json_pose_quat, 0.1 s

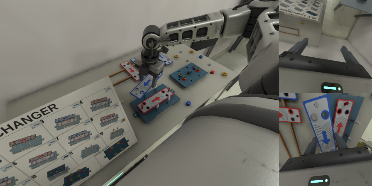R 382 -297 937, 1 0 -100, -95 -30 -1, 57. L 411 368 1352, 0 0 -100, 0 100 0, 110. Base. Head -36 52. Camera 101 -44 1332, 50 -36 -79, -59 -81 0
{"right": {"position": [0.382, -0.297, 0.937], "rotation": [0.005, -0.808, 0.590, -0.004], "gripper": 0.057}, "left": {"position": [0.411, 0.368, 1.352], "rotation": [0.000, 0.000, -1.000, 0.000], "gripper": 0.110}, "base": [0.000, 0.000, 0.000], "head": [-0.630, 0.909]}

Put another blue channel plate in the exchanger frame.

{"right": {"position": [0.338, -0.306, 0.931], "rotation": [0.000, -0.733, 0.680, -0.001], "gripper": 0.047}}
